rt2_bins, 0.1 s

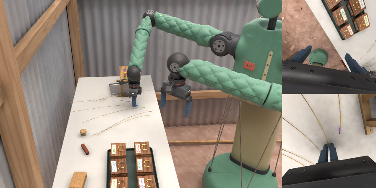R 516 -583 812, 0 0 -100, -85 -53 0, 8. L 783 -115 1092, 0 0 -100, 0 -100 0, 110. Camera 1665 442 1740, -67 -56 -49, -65 76 0

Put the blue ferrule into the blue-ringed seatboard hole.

0 128 128 128 128 128 128 244 128 128 128 128 128 128 0
